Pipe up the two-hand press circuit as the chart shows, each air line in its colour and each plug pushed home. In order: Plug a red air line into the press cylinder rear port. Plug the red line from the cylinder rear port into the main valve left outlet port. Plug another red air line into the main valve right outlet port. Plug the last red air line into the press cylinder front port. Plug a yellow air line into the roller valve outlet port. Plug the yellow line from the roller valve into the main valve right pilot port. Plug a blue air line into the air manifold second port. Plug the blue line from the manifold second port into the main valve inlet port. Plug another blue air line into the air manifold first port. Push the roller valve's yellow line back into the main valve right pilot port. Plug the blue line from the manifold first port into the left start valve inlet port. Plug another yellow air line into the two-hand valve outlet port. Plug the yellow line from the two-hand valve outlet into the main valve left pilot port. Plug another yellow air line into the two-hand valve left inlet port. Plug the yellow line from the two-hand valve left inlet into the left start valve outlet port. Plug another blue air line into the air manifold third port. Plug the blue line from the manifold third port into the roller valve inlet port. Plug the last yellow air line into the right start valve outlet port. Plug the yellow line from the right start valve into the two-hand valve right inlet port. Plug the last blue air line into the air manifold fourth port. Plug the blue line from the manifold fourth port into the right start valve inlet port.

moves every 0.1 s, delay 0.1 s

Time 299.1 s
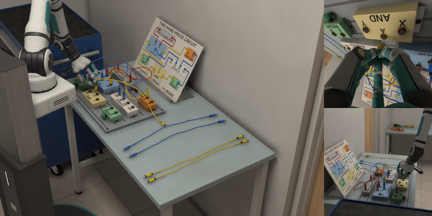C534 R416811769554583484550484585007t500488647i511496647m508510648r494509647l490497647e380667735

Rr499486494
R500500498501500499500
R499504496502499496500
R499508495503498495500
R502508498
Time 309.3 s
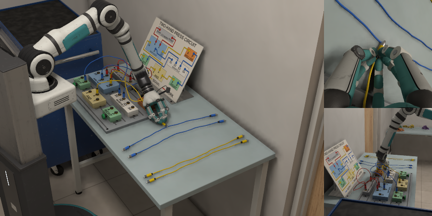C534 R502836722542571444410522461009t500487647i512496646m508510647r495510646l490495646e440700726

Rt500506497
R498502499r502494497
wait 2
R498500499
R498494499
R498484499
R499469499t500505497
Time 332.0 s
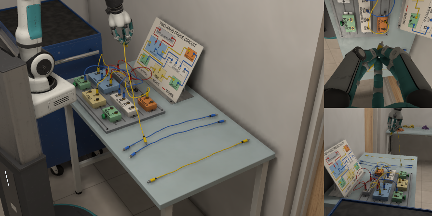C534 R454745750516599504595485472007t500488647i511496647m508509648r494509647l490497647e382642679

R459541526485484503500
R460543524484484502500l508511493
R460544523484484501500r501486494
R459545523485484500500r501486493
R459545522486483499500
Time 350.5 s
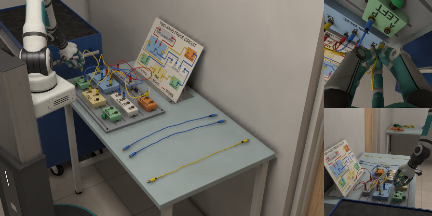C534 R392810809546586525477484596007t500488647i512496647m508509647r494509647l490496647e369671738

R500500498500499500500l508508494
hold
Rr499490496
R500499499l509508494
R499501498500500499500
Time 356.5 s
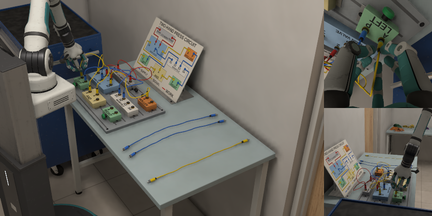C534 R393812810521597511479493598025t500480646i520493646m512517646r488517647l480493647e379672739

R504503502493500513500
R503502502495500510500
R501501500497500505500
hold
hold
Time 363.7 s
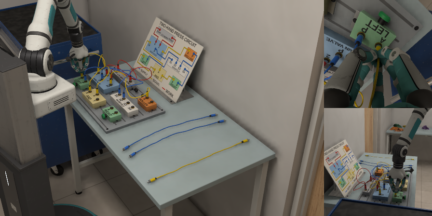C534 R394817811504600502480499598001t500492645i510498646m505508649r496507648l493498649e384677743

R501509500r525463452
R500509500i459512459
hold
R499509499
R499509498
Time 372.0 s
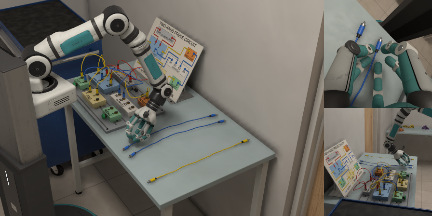C534 R468829677450571450447521582028t500478647i521493647m513518646r487518647l478494647e454694696

R492512493
R495510495
R497507497
hold
hold
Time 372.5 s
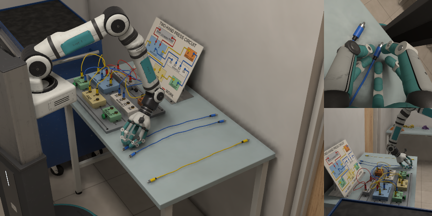C534 R465834675453571448443521580027t500478647i521493647m513518646r489517645l482493645e455696696

Rr496502502l496500502
Rl495500502
Rt500503500i498500500m499499500r497501502l497500502
R499502499t500506499i494502499m497496500r500497501l502502501
R500503500t500509499i491503499m495494500r502494501l505503501
R500503500t500505500i494502500m494491500r504492501l508504501
R500503500t500504500i495501500m497496500r500497501l502502501
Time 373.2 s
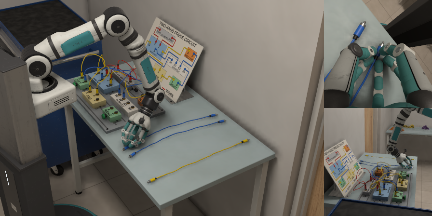C534 R465835675453571448443521580013t500485646i514496647m509513647r493512646l487495646e455697696

R499502501t500504500i495501500m497496500r501497501l503502501
R499502501t500504498i495502497m497496497r501496498l503503498
R500502501t500506497i492503495m494493495r503493496l506504496
R500502501t500507497i492503496m494492495r503492496l506505496
Rr502493497
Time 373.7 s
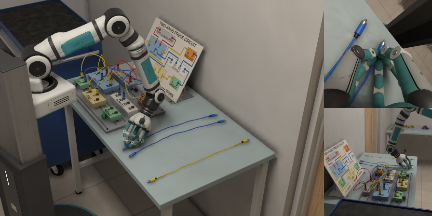C534 R465836676453571447443522580007t500488646i510497645m508509646r496509645l491495645e455698696

Rt500506497i494502497m494494496
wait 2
R500496500t500501500i501500501m498500500r497500501l497501501
R500488500t500504498i496502498m496496497r501495498l503503498
R499473499t500506497i494502497m495494496r503493496l506504497
R498464499r505492495l507504496
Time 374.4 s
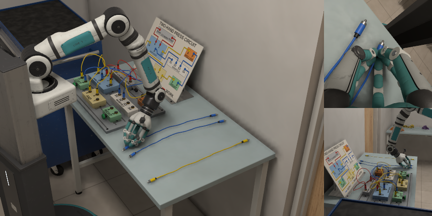C534 R466832676453571448443521580008t500488647i510497646m508510647r494509647l489495646e453693696

R499475500l507504496
R499491500m495494496
Rr504493496
hold
hold
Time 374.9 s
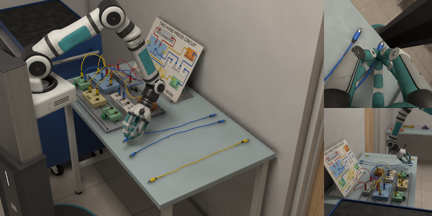C534 R465824676453571448444521580006t500488646i509497646m507509646r495509646l490495646e451688695

hold
R499488513497495495500
R499476526494490489500
R498471533490487481500
R496472532488486475500
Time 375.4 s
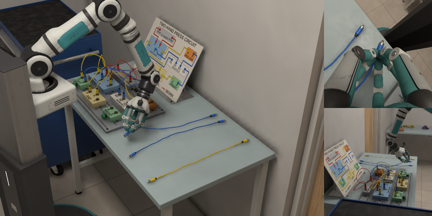C534 R466816685472572436439538569006t500488646i509497646m507509646r495509646l490495646e442680704

R496473531491486471500
R497473529495487469500
R498474528500488468500
R498475527506489468500
R497475526512491469500
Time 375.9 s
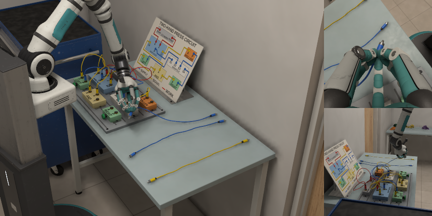C534 R466801702531567432459573554006t500488646i509497646m507509646r495509646l490495646e419665715

R498475525516493471500
R499477525521494474500
R499478525524495477500
R497480526527496480500
R496483528530497484500
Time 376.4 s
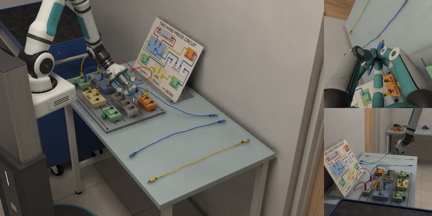C534 R466789718569564465485560579006t500488646i509497646m507509646r495509646l490495646e402654709

R496488530531498488500
R495494531531499492500
R492504531529499497500
R489514528527500501500
R486525522525502506500
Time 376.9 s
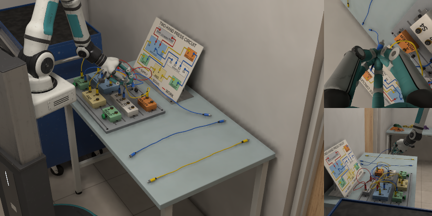C534 R462789736577564502489510599006t500488646i509497646m507509646r495509646l490495646e398652708

R485532517523503510500
R485537512521505512500
R485537509517506513500
R488532506509503510500
R491525504502499506500
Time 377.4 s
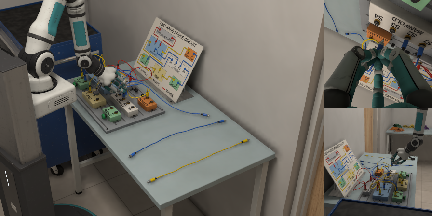C534 R454808744564574519498477597006t500488646i509497646m507509646r495509646l490495646e405660719

R494514502
hold
hold
hold
hold
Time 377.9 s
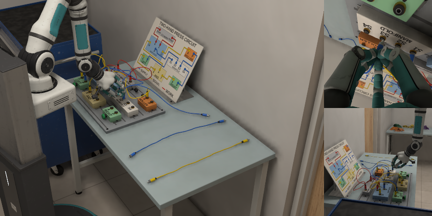C534 R452811745562576519498477597006t500488646i509497646m507509646r495509646l490495646e407663722

R500500499
R503501499500497500500
R508502500501492500500
R511504500501489500500
R511505501501487500500
R509505502501490499500
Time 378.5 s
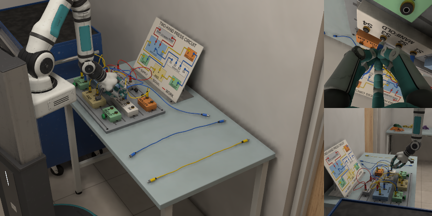C534 R456813746559576528485476596006t500488646i509497646m507509646r495509646l490495646e413665719

R507505504
R504505503500499500500
R500505500
R499504497
hold
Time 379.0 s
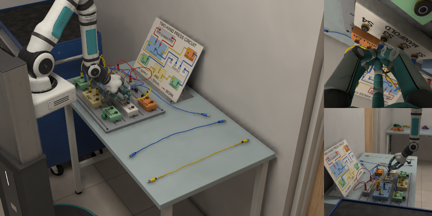C534 R458816748558575532479476595006t500488646i509497646m507509646r495509646l490496646e416668721

hold
hold
R499501498497500506500
R499500498494500511500
R500500498492500513500
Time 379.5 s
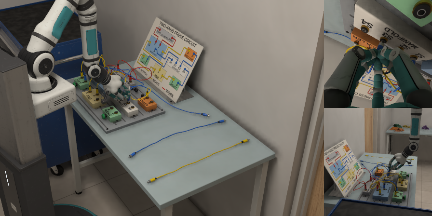C534 R458816748554579530480478595006t500488646i509497646m507509646r494509647l489496646e415665718

R500500498492500514500
R500501498492500514500i494502496
R500502498493500514500t500506497i493503496m494492495r505492495l508504495
R499504498496500509500t500507496i492503495m494491494r506491494l510504494
R498507498498500504500t500508495i491503494m493490493r507490493l511505493
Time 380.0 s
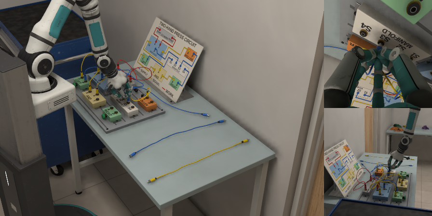C534 R458815747535592519484486598006t500489646i508497645m507509646r495509646l490496646e415661712

R497509498t500509495i490503493m492490492r507489492l512505493
R498511498t500509495i489504493m492489492r507488492l513505493
R499509499t500506497i493502496m495493495r505492495l508504495
R498510498t500504498i495502498m496494497r503493497l506503497
hold
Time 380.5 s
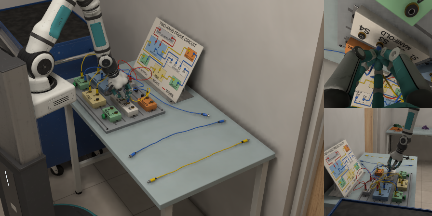C534 R458817747534592519484486598005t500489646i508497645m507509646r495509646l490496645e416662714

R499508498m495494496
R499505498r504493496
R500501499i494502496
R500499499
R500497499
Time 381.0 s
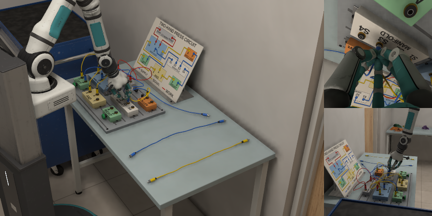C534 R458816747533592518484486598006t500489646i508497646m507509647r495509646l490496646e415662713

Rt500505497m495493495r504492495l507503496
Rt500506496i493502495m494492494r505491494l509504495
Rt500507496i492503495m493491494r506490494l510504494
Rt500508496i490503494m493490493r506489493l511505494
R500499499t500509495m492489492r507488492l512505492
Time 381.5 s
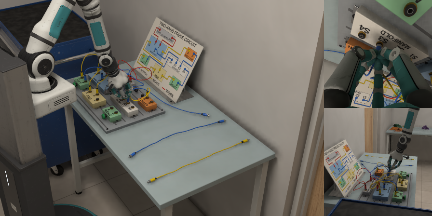C534 R458816747533593518484487598005t500489646i508497645m507509646r495509646l490496646e415661713

Ri488504493m491489491r508488491l513505492
Rt500507496i491503494m493490493r506490493l510505493
R500501499t500500498i500500498m498498497r500497497l502502497
Rt500491500i510497501m504506500r494506500l492499500
Rt500489501i513496502m506509501r492509501l488497501
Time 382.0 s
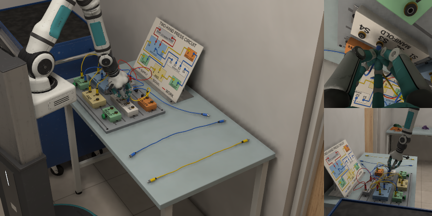C534 R458816747533593518484487598007t500488646i509497645m507509646r495509646l490496645e415661713

R500501499t500491501r491510501l488497502
R500500499r492509501l489498502
R498499498r496505501l496499501
R497499497m501501500l500501500
R497500497r501499501l502500500
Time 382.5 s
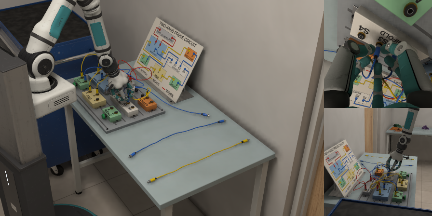C534 R457817747533593518484487598029t500478647i521493647m513518647r486520646l477493647e415661713

R497500497
R497499498r501498500l501500500
hold
hold
R500500498
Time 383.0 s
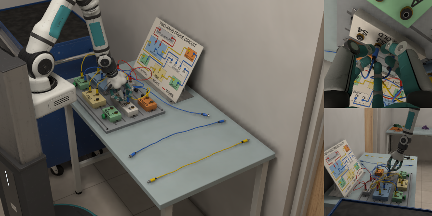C534 R456817747533593518484487598029t500478647i521493647m513518647r486518647l479493647e415661713

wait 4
R500499498
hold
hold
hold
R501481498503500498500
R502461498506502496500
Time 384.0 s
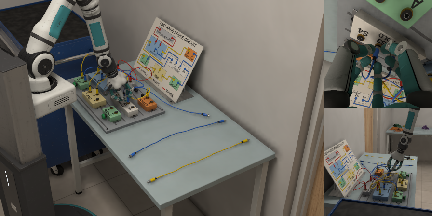C534 R456816746533593518484486598029t500478647i521493647m513518647r486518647l479493647e413659711

R503450497510511498500
R505450498514522501500
R512457498517528504500
R519466498518530507500
R527476498517531509500
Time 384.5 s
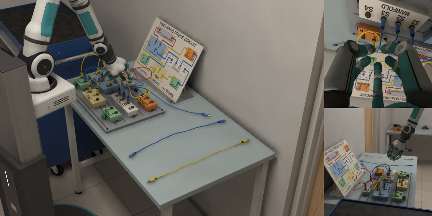C534 R460791746540587527518463591029t500478647i521493647m513518647r486518647l479493647e399647693

R532485498516531510500
R533493497516531510500
R533497497515531511500
R533498497516531511500
R532499497516530511500
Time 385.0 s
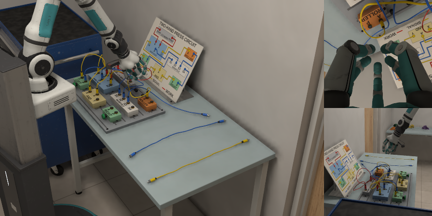C534 R478785745540587529572450549029t500478647i521493647m513518647r486518647l479493647e405649692

R532499497515530512500
R532498498515530512500
R532498498515530512500
R532499497516529512500
R532499497518529512500
